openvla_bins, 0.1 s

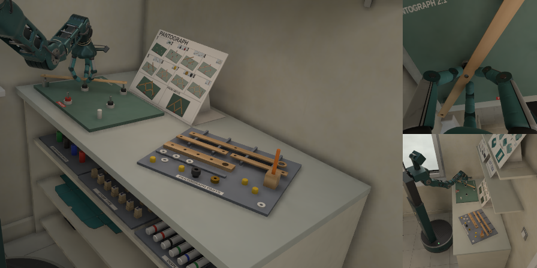R -481 -230 1615, -12 89 43, 1 43 -90, 27, tips 0 -24 153, 17 10 152, -19 11 152. Base. Camera 1393, 12 -90 -43

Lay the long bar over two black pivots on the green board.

128 130 129 128 128 128 21 128 128 128 129 128 127 128 128 128 128 128 128
